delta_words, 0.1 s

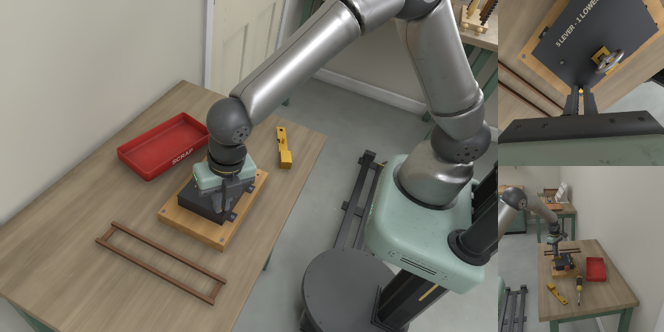R 12 582 444, 0 100 0, 91 0 42, 8. Camera 665, 9 72 69, 99 -12 0

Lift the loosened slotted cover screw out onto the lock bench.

R up 12 cw 2 close 8
